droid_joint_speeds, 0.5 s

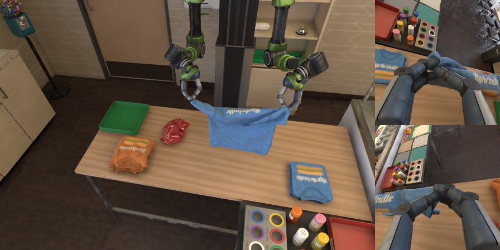R joints 6 -5 127 60 -78 77, 556 -136 431, 76 22 -61, 9 -97 -24, 0, tips 0 -2 140, 12 1 143, -12 7 145. L joints 28 -1 123 69 -90 77, 552 275 431, 74 -17 -65, 5 -95 30, 0, tips 0 1 140, 12 -6 145, -12 -2 142. Torso joints 837. Base. Camera 1405 88 1190, -65 -20 -73, -23 97 -6

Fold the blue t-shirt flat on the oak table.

[-0.09, 0.36, -0.39, -0.12, 0.06, 0.04, 1.00, 0.000, 0.000, 0.000, 0.000, 0.000, 0.000, 0.000, 0.000, 0.000, -0.16, 0.32, -0.38, -0.12, 0.14, -0.05, 1.00, 0.000, 0.000, 0.000, 0.000, 0.000, 0.000, 0.000, 0.000, 0.000, 0.000, 0.000, 0.000, 0.000]
